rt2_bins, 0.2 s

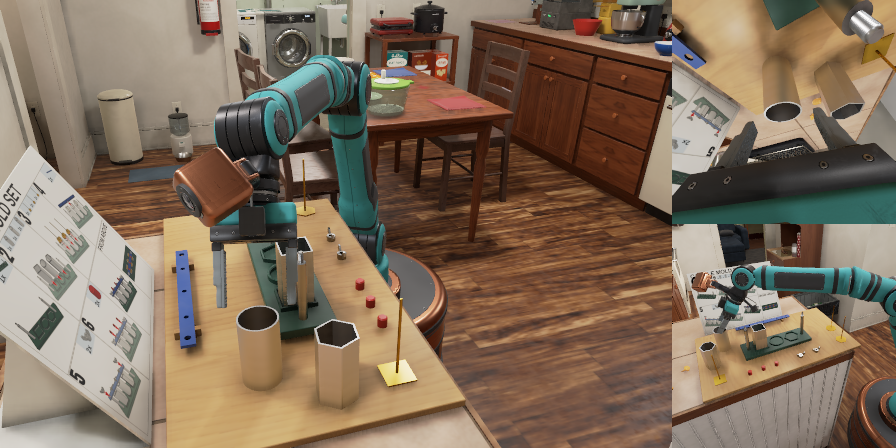R 965 -200 137, 56 3 -83, -5 100 0, 79. Base. Camera 1549 -106 537, -89 1 -45, 2 100 -1

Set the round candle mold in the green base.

0 131 128 122 128 128 128 72 128 128 128
